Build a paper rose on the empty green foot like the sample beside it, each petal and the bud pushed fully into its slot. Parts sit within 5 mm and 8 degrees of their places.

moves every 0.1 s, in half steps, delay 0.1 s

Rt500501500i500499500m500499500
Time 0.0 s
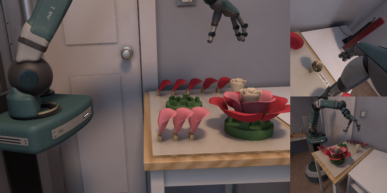C517 R565522482500600500596500529096t515488623i521606624m504606625e454462444

R493500491t500512501i500488501m500488500
R483502475498502500500t500511501i500487501
R470502453500506502500t500514501i500487501m500488500
R457504433499512504500t500513500i500488500m500488500
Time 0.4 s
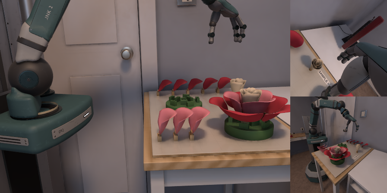C517 R563522478500600500596500528082t515498624i521594625m504596625e452461443

R447504418501518508500t500512500i500489500m500488500
R442506409503522510500t500505500i500499500m500499500
R439506404504528513500t501517498i500491499m500495499
R439506402506530515500t500505500i500496500m500498500
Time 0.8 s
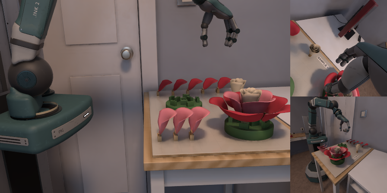C517 R551524462495600502599505515061t515510624i521585626m504587625e442456437

R440506400506534517500t501514499i500488499m500492499
R440506398508536517500t499494500i500503500m500498500
R440506396508540517500i500504500
R440506396507542519500
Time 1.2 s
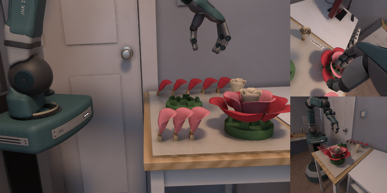C517 R538525443485598510598515491046t515518624i521578625m504581625e431454433

R440508396507544519500
R438508396509544520500
R436506396508546517500
R436508394510546518500
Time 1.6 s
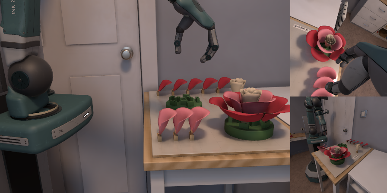C517 R525526424478595522588529463054t515513624i521582625m504582625e424453431

R436506394510546518500
R436508394510546518500
R436506394510546518500
R435508392510546516500
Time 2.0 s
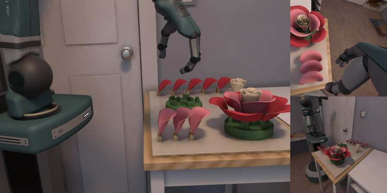C517 R512528405477590536568541439054t515512624i521582625m504582625e420453431

R434508394508544515500
R432508395508540513500
R432506395508538513500
R432508395508536511500
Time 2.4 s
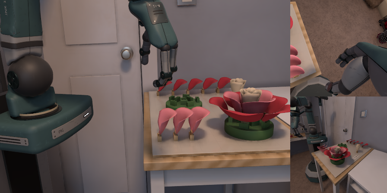C517 R499529385481586548542551425054t515512624i521582625m504582625e421453429

R434508398508534511500
R434506400509530509500
R437506404507524507500
R444506415505518505500
